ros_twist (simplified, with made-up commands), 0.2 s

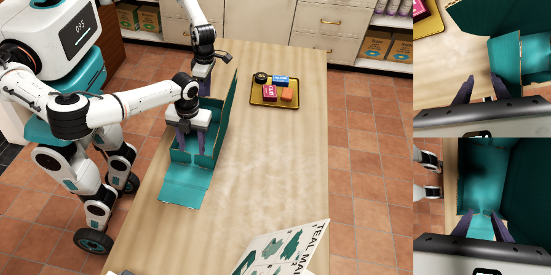R 522 -151 83, 3 3 -100, 100 -8 3, 54. L 507 105 81, 0 -2 -100, -8 -100 2, 50. Base. Camera 718 -825 889, -15 66 -73, 98 21 -1

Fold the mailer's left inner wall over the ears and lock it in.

right_twist: {linear: {x: 0.000, y: 0.000, z: 0.000}, angular: {x: 0.00, y: 0.00, z: 0.00}}
right_gripper: {position: 0.055}
left_twist: {linear: {x: -0.003, y: -0.034, z: 0.032}, angular: {x: -0.93, y: 0.07, z: 0.01}}
left_gripper: {position: 0.044}
cmd_vel: {linear: {x: 0.000, y: 0.000}, angular: {z: 0.00}}
